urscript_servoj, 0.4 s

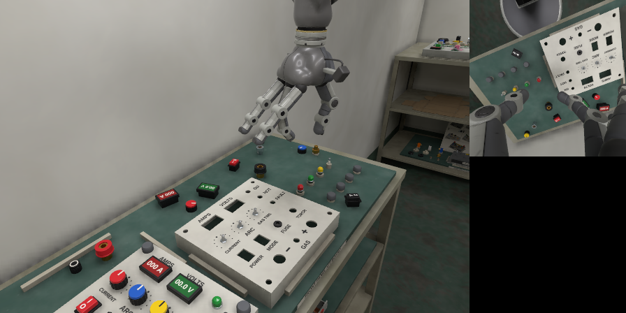R joints 7 25 -3 122 -2 38 -93, 505 -64 212, 2 5 -100, 39 92 5, 54, tips 0 -48 176, 30 125 157, 0 29 178, -30 125 157. Torso joints 939. Base. Camera 179 510 501, 60 -65 -48, -75 -66 -5
servoj([0.1235, 0.4415, -0.0570, 2.1297, -0.0308, 0.6576, -1.6265])
rq_move(165)
set_thumb([0.000, -0.048, 0.176])
set_index([0.030, 0.125, 0.157])
set_middle([0.000, 0.029, 0.178])
set_ring([-0.030, 0.125, 0.157])
set_torso([0.939])
set_base([0.000, 0.000, 0.0000])

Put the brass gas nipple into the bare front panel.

servoj([0.1244, 0.4417, -0.0562, 2.1298, -0.0303, 0.6575, -1.6279])
rq_move(209)
set_thumb([0.000, -0.029, 0.176])
set_middle([0.000, 0.020, 0.178])
set_base([0.000, 0.000, -0.0002])
